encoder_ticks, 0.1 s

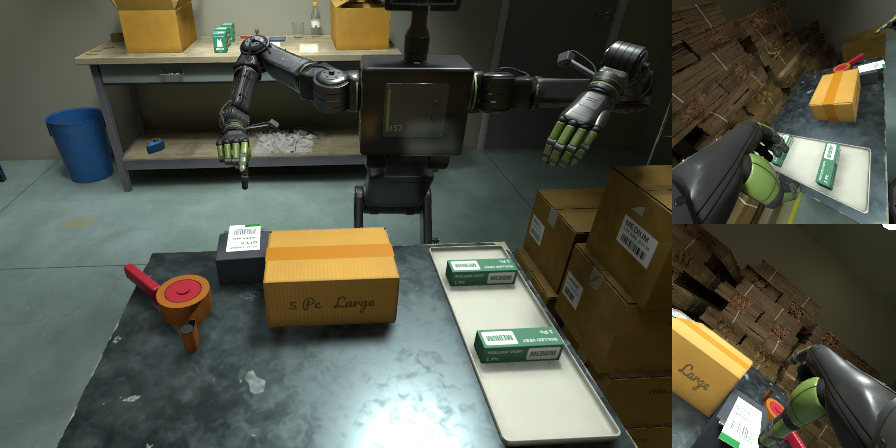R joints 75 137 -102 134 39 20 39, 295 -420 198, 69 13 -71, 70 15 70, 72, tips 15 -12 123, 15 106 124, 7 44 75, -10 40 66, -22 39 60. L joints 101 80 -73 117 113 -68 3, 392 252 299, 1 -22 -98, -76 64 -15, 44, tips 15 -17 124, 21 -76 125, 4 -76 125, -13 -77 121, -28 -79 109. Torso joints 371. Base. Camera 1280 -177 680, -85 -2 -53, -2 100 0
2902,3605,888,3578,2490,2272,2489,72,15,-12,123,15,106,124,7,44,75,-10,40,66,-22,39,60,3198,2956,1218,3381,3332,1271,2087,44,15,-17,124,21,-76,125,4,-76,125,-13,-77,121,-28,-79,109,371,0,0,2048

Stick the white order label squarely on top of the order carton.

2902,3599,886,3571,2491,2274,2490,72,15,-12,123,15,106,123,6,43,75,-10,40,67,-21,39,61,3199,2949,1217,3380,3327,1271,2092,45,15,-17,124,21,-76,125,4,-77,125,-13,-77,121,-28,-79,109,372,-6,20,2013
